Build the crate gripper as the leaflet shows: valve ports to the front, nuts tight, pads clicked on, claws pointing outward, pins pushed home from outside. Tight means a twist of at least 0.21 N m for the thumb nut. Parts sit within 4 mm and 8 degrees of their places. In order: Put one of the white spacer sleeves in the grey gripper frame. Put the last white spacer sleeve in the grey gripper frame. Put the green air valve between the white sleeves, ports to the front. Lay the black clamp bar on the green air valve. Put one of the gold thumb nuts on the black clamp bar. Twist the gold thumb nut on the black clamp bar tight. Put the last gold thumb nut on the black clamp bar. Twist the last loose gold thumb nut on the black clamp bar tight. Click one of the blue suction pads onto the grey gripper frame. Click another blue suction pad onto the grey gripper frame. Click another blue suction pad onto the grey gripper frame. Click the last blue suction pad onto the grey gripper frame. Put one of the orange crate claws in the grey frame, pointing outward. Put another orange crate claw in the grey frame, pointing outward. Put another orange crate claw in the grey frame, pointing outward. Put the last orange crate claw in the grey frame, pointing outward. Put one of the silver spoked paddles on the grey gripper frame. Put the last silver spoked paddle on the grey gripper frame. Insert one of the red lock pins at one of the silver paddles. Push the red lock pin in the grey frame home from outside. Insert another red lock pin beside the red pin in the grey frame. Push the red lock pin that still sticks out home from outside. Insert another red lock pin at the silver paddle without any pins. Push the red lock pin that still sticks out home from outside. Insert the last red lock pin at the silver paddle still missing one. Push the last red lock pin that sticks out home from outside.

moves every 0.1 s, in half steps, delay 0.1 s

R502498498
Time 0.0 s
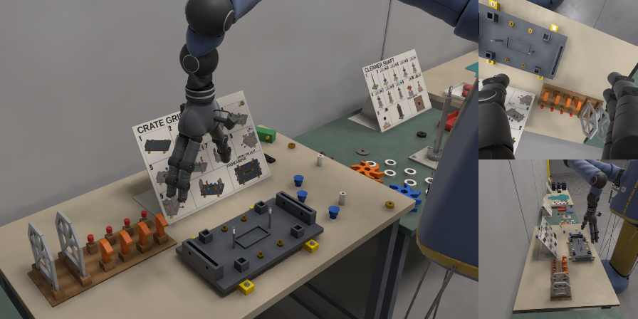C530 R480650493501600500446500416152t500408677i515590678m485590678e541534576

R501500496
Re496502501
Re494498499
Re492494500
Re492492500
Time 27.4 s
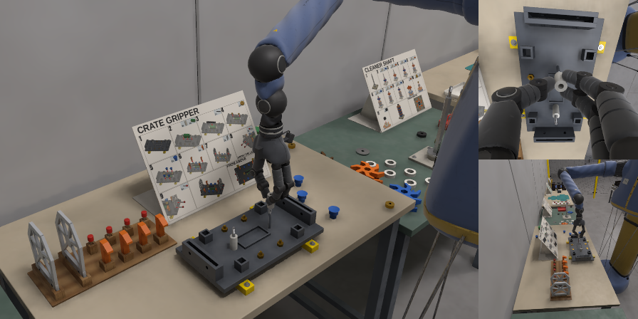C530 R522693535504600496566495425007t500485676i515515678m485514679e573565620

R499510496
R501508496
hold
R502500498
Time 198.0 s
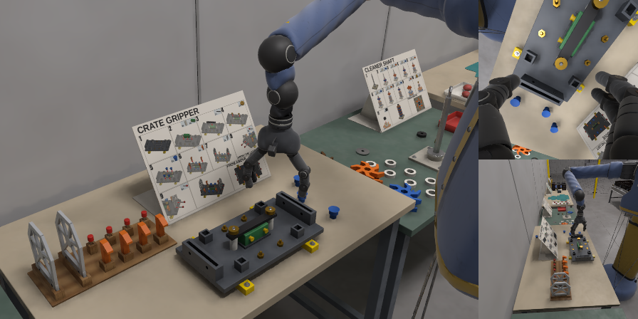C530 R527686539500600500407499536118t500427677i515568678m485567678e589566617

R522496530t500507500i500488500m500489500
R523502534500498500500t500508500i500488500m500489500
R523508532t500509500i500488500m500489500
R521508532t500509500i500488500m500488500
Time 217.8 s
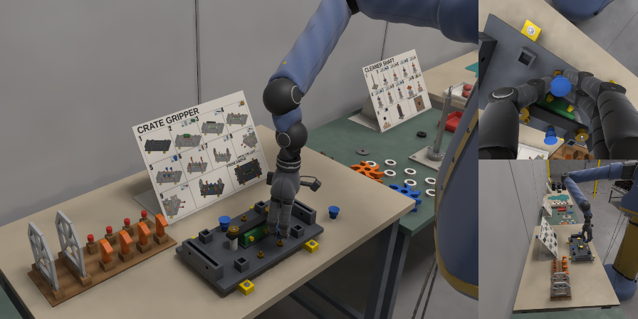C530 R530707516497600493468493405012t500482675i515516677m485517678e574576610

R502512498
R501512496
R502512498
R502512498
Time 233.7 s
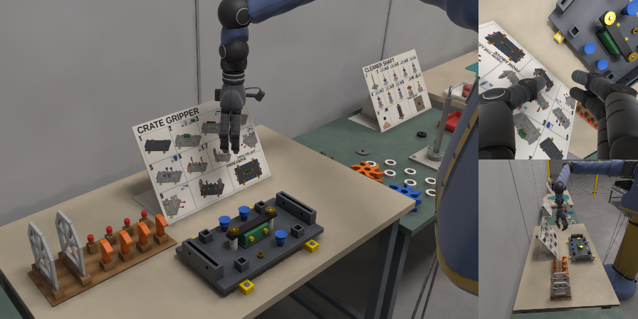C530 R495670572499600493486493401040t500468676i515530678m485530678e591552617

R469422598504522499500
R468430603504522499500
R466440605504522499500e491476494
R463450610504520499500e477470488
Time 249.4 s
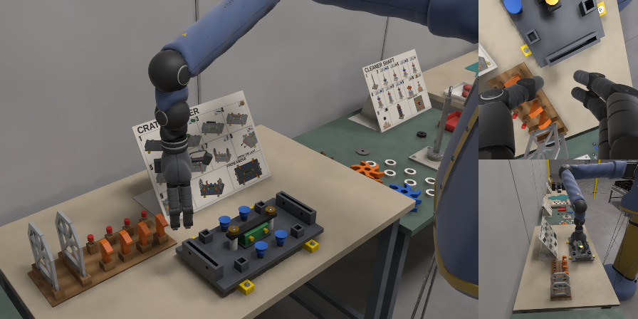C530 R462685501502600495522495403046t500465677i515534678m485534678e527556577

R379488486503482504500
R381492486503482504500e442500418
R383500489503482505500e443502412
R398526488503484505500e448520415
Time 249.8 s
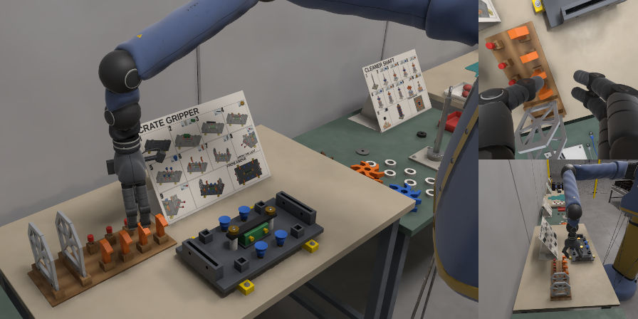C530 R436684499503600497536496407046t500465677i515534678m485534678e515556561

R420554490503488504500
R454568493
R479552498501498504500
R500534500
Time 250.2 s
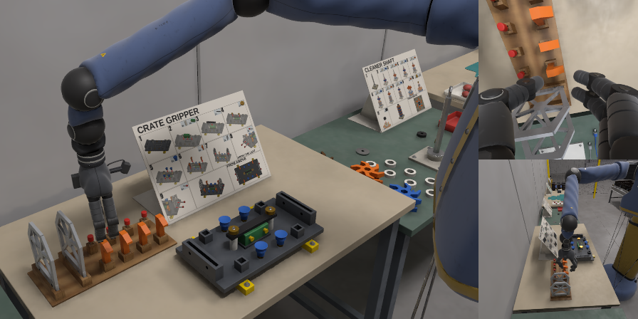C530 R418693497502600498544497410046t500465677i515534678m485534678e505561544

R504510499
hold
hold
R501500496
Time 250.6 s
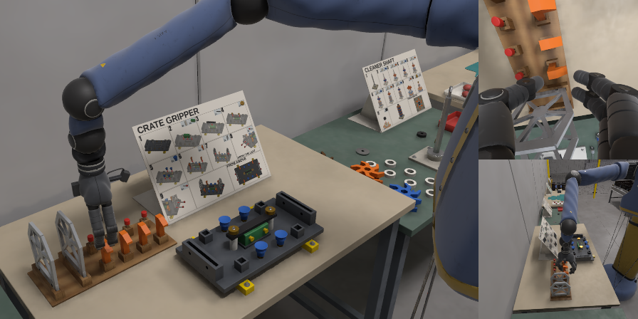C530 R418698498501600498545498410046t500465677i515534678m485534678e505564544

hold
R502500498
hold
hold
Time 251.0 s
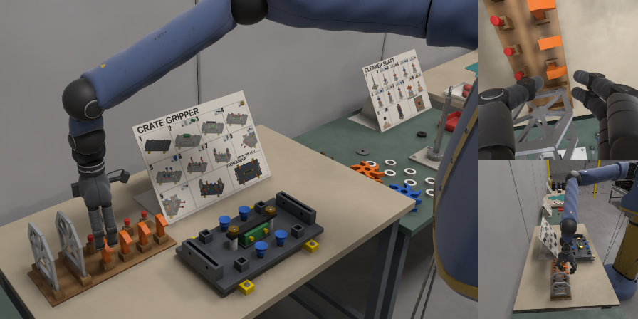C530 R417698497501600498545498410046t500465677i515534678m485534678e505565544

hold
hold
R502512498
R502524498500500498500
R502532498
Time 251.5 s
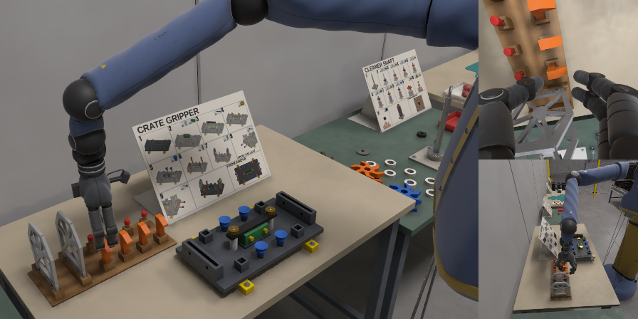C530 R417699497501600498544498410046t500465677i515534678m485534678e505565544

R500530498
R502530500
R504526497
R502514498
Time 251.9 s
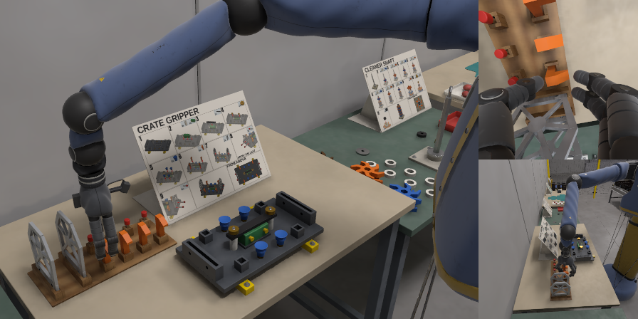C530 R417707497502600498544497410046t500465677i515534678m485534678e504571542

hold
hold
hold
hold
hold
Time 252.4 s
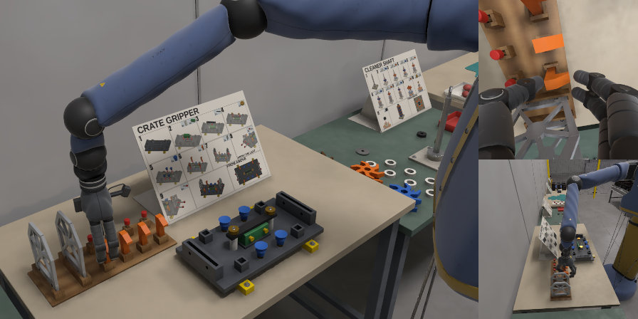C530 R417709497502600498544497410046t500465677i515534678m485534678e504572541

R504494499
hold
R502496498
hold
hold
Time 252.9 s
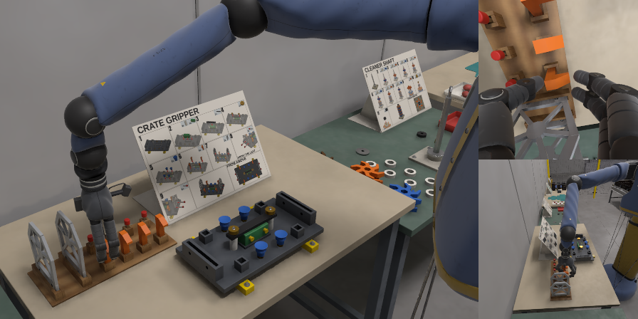C530 R417708498502600498544497410046t500465677i515534678m485534678e504572541

Rt500504500i500496500m500496500
Rt500510500i500489500m500489500
Rt500507498i500495499m500496499
Rt500502500i500498500m500498500
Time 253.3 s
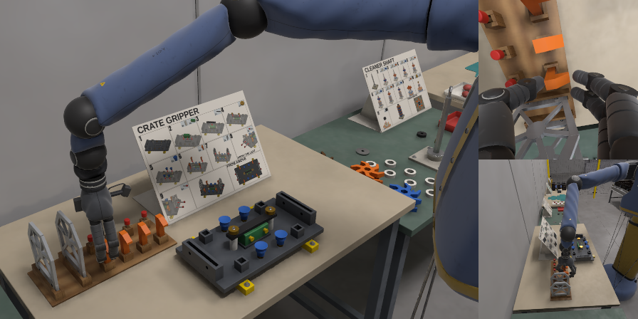C530 R417708497502600498544497410039t500469677i515530678m485530678e504572541

Rt500502500i500498500m500499500
Rt500512497i500490498m500491498
Rt500522492i500483495m500483495
Rt500525490i500479493m500481494
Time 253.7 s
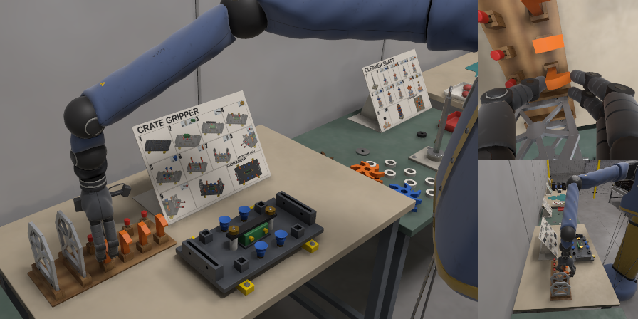C530 R417708497502600498544497410031t500473676i515528678m485526677e504572541

Rt500521492m500488496
Rt500517494i500476492m500495499
Rt500513496i500479494m500501501
R502494498t500510497i500481495m500504502
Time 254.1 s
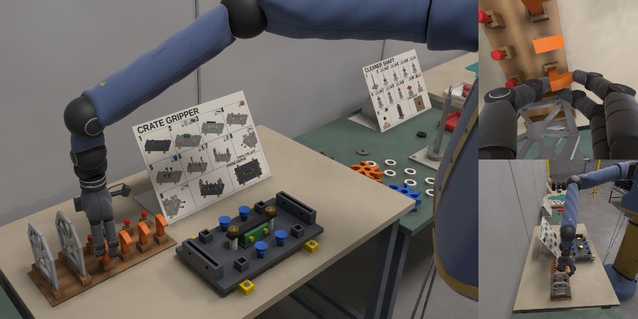C530 R417708498502600498544497410018t500479675i515531679m485509672e504572541

R502492498t500508497i500483495m500506502
R502488498t500506498i500484496m500506502
R504482497t500505498i500486496m500506502
R504472497t500505499
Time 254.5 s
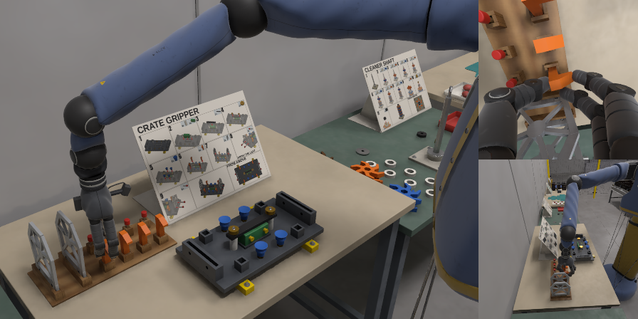C530 R417707498501600498544497410022t500477675i515530679m485514674e504571542

R502468498i500485496
R502466498t500508498i500484496m500500501e497484496
R502472498e497486495
R501482496e496490491
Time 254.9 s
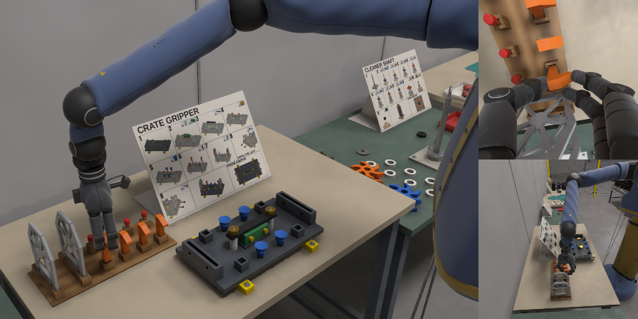C530 R418702498501600498544497410025t500475676i515528678m485517676e505567543

R501492496i500488497e496502491
Rt500507498m500501500
Rt500506498i500489497m500502500
R504490497t500505498i500490497
